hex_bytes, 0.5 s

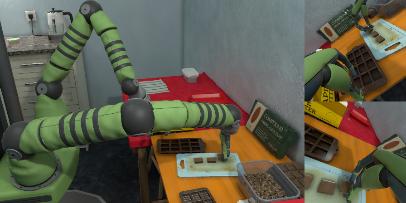R 270 682 1011, 4 100 -2, 25 1 97, 18, tips 14 20 147, 23 60 144, 6 47 143. L -4 653 1147, -1 100 0, -100 -1 -3, 39, tips 16 -2 145, 15 -79 143, 6 -34 81. Camera 718, -2 40 92, 100 4 0

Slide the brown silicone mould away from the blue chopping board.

7E67E687B7F780A7FAF888008008008008008008008008008C64BF93580481087FAA5800800800800800800800800800
